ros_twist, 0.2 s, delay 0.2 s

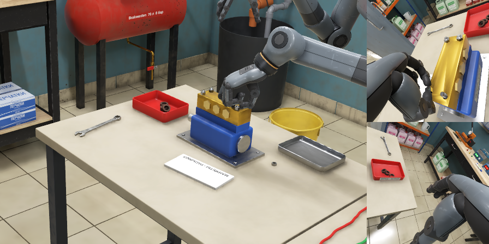R 480 -175 263, 0 0 -100, 100 0 0, 96, tips 17 -13 122, 29 106 123, 6 107 125, -18 107 121. L 501 280 143, -1 -1 -100, -100 1 1, 2, tips 17 -32 106, 25 -57 108, 6 -43 72, -13 -40 64. Base. Camera 634 1745 787, 0 -90 -43, -100 -3 5

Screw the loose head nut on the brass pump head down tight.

right_twist: {linear: {x: 0.000, y: 0.000, z: 0.000}, angular: {x: 0.00, y: 0.00, z: 0.00}}
right_gripper: {position: 0.096}
right_thumb: {thumb_x: 0.000, thumb_y: 0.000, thumb_z: 0.000}
right_index: {index_x: 0.000, index_y: 0.000, index_z: 0.000}
right_middle: {middle_x: 0.000, middle_y: 0.000, middle_z: 0.000}
right_ring: {ring_x: 0.000, ring_y: 0.000, ring_z: 0.000}
left_twist: {linear: {x: 0.003, y: -0.004, z: -0.003}, angular: {x: 0.00, y: 0.01, z: -1.82}}
left_gripper: {position: 0.000}
left_thumb: {thumb_x: 0.000, thumb_y: -0.007, thumb_z: -0.003}
left_index: {index_x: -0.002, index_y: 0.005, index_z: -0.006}
left_middle: {middle_x: 0.000, middle_y: 0.000, middle_z: -0.005}
left_ring: {ring_x: 0.000, ring_y: -0.003, ring_z: -0.005}
cmd_vel: {linear: {x: 0.000, y: 0.000}, angular: {z: 0.00}}
